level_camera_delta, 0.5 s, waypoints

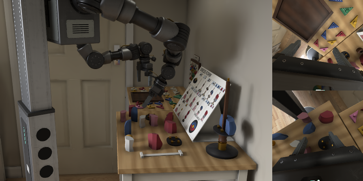R 55 467 1450, -53 85 6, 19 5 98, 73. L 54 414 1724, 0 100 0, 53 0 -85, 110. Base. Camera 556, 0 26 96, 100 -1 0

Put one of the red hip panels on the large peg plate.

R469508558506477507500 L500500500 B500500500
